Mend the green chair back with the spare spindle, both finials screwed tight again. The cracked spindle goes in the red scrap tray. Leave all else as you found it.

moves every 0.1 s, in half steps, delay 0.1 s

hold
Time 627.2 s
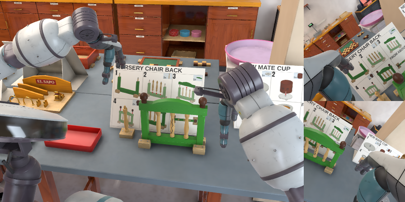C533 R556645431500600500534500594119t521486652i530630654m506630655e589659325 L461631507500600500466500406119t522514652i530370654m506370654e344620478

hold
Li501500500m501500500
Li503500500m502500500
Lm503500500
Li503499500
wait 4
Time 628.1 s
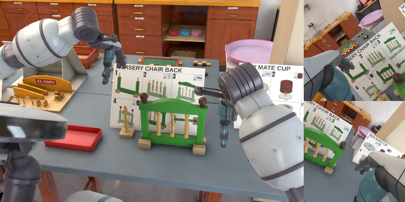C533 R556645431500600500534500594119t521486652i530630654m506630655e589659325 L461631507500600500466500406119t522514652i534370653m509370654e344620478

hold
Ri501500500m501500500
Ri503500500m502500500
Rm503500500
Ri503501500
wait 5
R497500503500500503500
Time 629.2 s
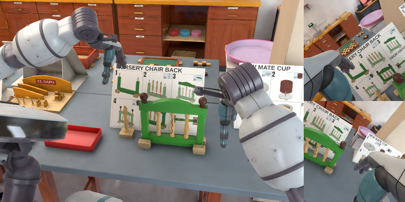C533 R556645431500600500534500594119t521486652i534630654m509630655e589659324 L461631507500600500466500406119t522514652i534370653m509370654e344620478

R491500505503500506500
R485502511504500510500e500498497
R480502513505500514500e500496494
R474500516506502519500e499494501
R468500518505502523500e500498503
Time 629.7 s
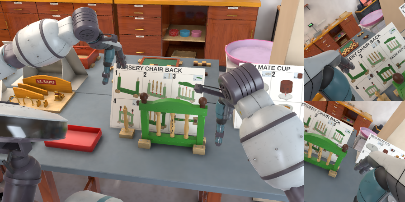C533 R551646434490599503535501594119t521486652i534630654m509630655e589659325 L461630507500600500466500406119t522514652i534370653m509370654e344620478

R461498522507502529500e500498497
R455494525508504533500e500498497
R451492526507504537500e500498500
R446486527506506543500e500498503
R445482528505508550500e500498500
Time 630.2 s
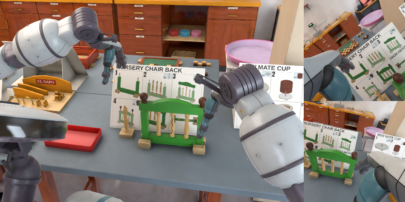C533 R537643441461591509537507593119t521486652i534630654m509630655e589658326 L461630507500600500466500406119t522514652i534370654m509370654e344620478

R442476528504508555500e500498494
R442468528503510560500e500496494
R442460528500512565500e500496494
R446452530497514571500e500496494
R452444530493516576500e500498494
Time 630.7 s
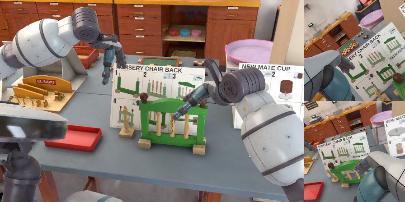C533 R520633449420558515536528589119t521486652i534630654m509630655e589657326 L461630507500600500466500406119t522514652i534370653m509370654e344619478

R463436531489518580500e500498497
R474428534486518586500e500496494
R487424536481518590500e500496494
R504422540475520595500e500496494
R523424544471520599500e500498497
